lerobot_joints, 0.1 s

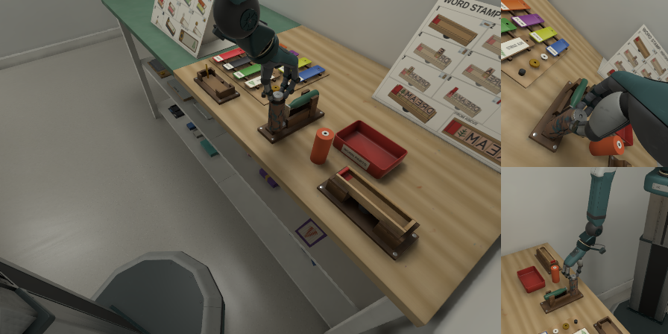R joints 27 72 100 -29 0, 539 -232 129, 0 0 -100, 89 -46 0, 20, tips 16 29 124, 21 64 125, 4 63 126. Torso joints 980. Base. Camera 44 -433 502, 55 31 -78, 48 -88 -1
{"j1.pos": 27.5, "j2.pos": 71.9, "j3.pos": 100.4, "j4.pos": -29.3, "j5.pos": 0.0, "grip.pos": 21, "thumb_x.pos": 16.3, "thumb_y.pos": 28.6, "thumb_z.pos": 124.0, "index_x.pos": 21.1, "index_y.pos": 64.1, "index_z.pos": 125.2, "middle_x.pos": 4.4, "middle_y.pos": 62.7, "middle_z.pos": 125.6, "t1.pos": 980.1, "forward.pos": 0.0, "left.pos": 0.0, "turn_left.pos": 0.0}

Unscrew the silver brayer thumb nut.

{"j1.pos": 27.4, "j2.pos": 71.9, "j3.pos": 100.4, "j4.pos": -29.3, "j5.pos": 0.0, "grip.pos": 5, "thumb_x.pos": 11.8, "thumb_y.pos": 44.1, "thumb_z.pos": 120.0, "index_x.pos": 24.1, "index_y.pos": 54.0, "index_z.pos": 122.7, "middle_x.pos": 9.4, "middle_y.pos": 58.2, "middle_z.pos": 122.6, "t1.pos": 980.0, "forward.pos": 0.0, "left.pos": 0.0, "turn_left.pos": 0.0}
